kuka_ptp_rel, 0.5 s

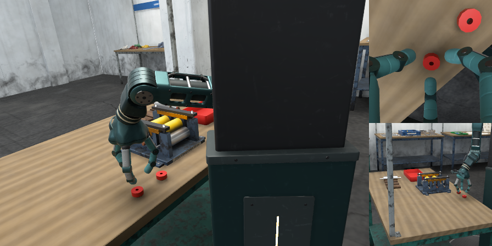R joints -110 -5 108 -29 -75 -132, 18 314 59, 0 0 -100, -46 -89 0, 46, tips 0 -31 152, 27 15 152, -27 16 152. Torso joints 823. Base. Camera -551 96 411, 92 13 -36, 10 -99 -9

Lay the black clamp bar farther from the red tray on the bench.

PTP_REL {A1 16.21, A2 2.84, A3 9.28, A4 0.62, A5 -10.86, A6 -5.44}
GRIP(47.4)
SET_thumb({thumb_x 0.0, thumb_y -0.9, thumb_z 1.0})
SET_index({index_x 1.4, index_y 1.1, index_z 1.0})
